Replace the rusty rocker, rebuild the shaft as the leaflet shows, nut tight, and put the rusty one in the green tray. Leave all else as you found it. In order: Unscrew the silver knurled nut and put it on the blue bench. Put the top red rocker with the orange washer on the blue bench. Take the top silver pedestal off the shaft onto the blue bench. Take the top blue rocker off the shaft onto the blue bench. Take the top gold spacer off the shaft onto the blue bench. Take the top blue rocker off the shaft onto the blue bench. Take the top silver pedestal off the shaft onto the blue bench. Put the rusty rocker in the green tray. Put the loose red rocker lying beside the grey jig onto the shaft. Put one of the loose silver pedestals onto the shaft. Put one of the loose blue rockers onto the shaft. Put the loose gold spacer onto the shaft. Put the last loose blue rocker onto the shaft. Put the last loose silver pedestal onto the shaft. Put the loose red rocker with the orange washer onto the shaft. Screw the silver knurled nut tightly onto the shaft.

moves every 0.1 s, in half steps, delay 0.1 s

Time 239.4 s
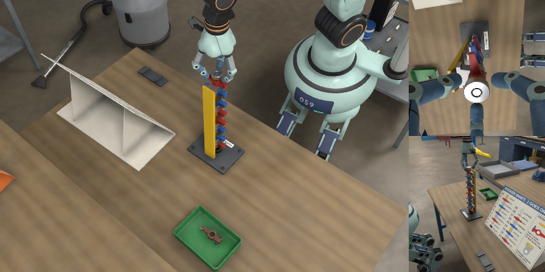C554 R504697454500600500597500524042t500471646i525514646m475514646e578621496

hold
R500500500500502500500t500504500i496498500m504498500
hold
R500500500500502500500i496498500m504498500
R500500500500502500500t500504501i496498500m504498500
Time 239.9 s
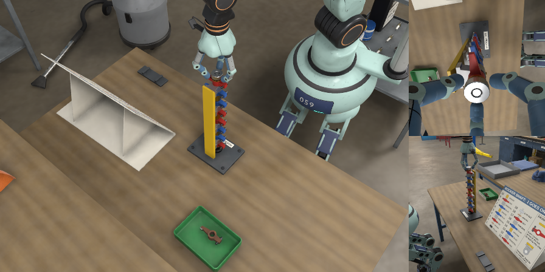C554 R504697454500600500597500523035t500474646i522513647m478513647e578621496

R500500500500502500500i496498500m504498500
R500500500500510500500t500504500i496498500m504498500
R500500500500548500500t500506500i496497500m501500500
R500500500500586500500t500502499i497499499m502498499
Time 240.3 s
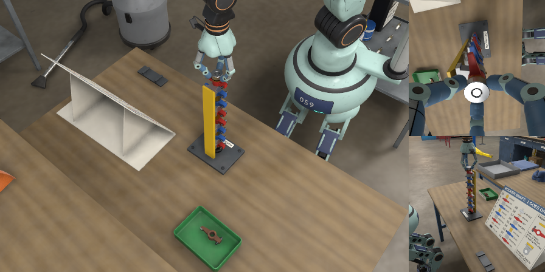C554 R504697454500600500599500515029t500477647i519511647m481512647e578621496

R500500500500604500500t500506497i492496496m508494496
R500500500500608500500t500510495i487494493m513491493
R500500500500612500500t500511495i485493492m514490492
R500500500500612500500m513491493
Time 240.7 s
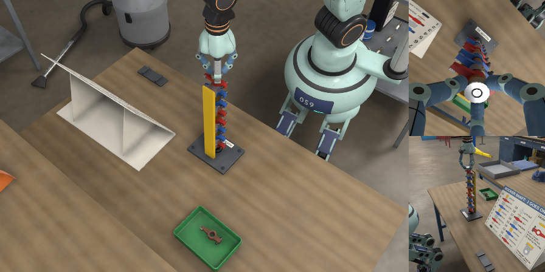C554 R504697454500600500581500441026t500479646i518510646m482511646e578621496

R500500500500610500500
R500498500500610500500
R497498501500610500500
R497500501500608500500
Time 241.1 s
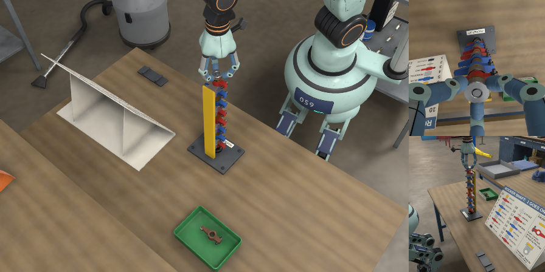C554 R504697454500600500512500401026t500479646i518510646m482511646e579621496

R499500502500610500500
R499498502500608500500
R497498501500610500500
R499500502500612500500
